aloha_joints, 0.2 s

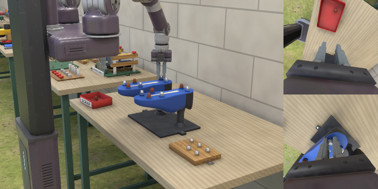R joints -35 72 13 52 1 42 161, 486 114 192, 0 1 -100, 81 -59 0, 16. L joints 32 6 77 81 -2 15 -106, 305 342 235, 0 1 -100, 97 24 0, 30. Torso joints 944. Base. Camera -439 -1363 641, 46 84 -30, 87 -49 -1
[0.551, 0.108, 1.338, 1.422, -0.028, 0.267, -1.848, 0.32, -0.615, 1.263, 0.229, 0.909, 0.009, 0.736, 2.808, 0.17, 0.944, 0.000, 0.000, 0.000]

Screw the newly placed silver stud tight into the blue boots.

[0.551, 0.108, 1.338, 1.422, -0.028, 0.267, -1.848, 0.32, -0.615, 1.267, 0.226, 0.904, 0.009, 0.741, 2.800, 0.33, 0.944, 0.000, 0.000, 0.000]
